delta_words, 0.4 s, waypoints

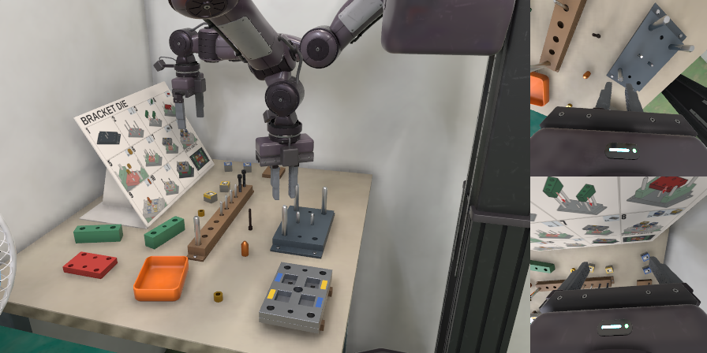R -211 343 1216, 0 100 0, 28 0 96, 110. L 35 403 852, 0 100 1, 97 0 24, 24. Camera 531, 0 39 92, 100 1 0

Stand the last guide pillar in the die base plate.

R down 1 L left 64 up 26 near 13 tipaway 0 open 5
